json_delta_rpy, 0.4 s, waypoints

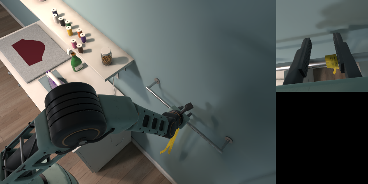R 379 -633 1264, 59 -58 -57, -70 -71 0, 36. Camera -29 -386 2039, 54 -3 -84, 2 -100 4

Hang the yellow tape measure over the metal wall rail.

{"arm": {"position": {"x": -30.6, "y": 30.7, "z": 29.0}, "rotation": {"roll": 3.3, "pitch": 3.3, "yaw": 0.0}, "grip": 0.84}}
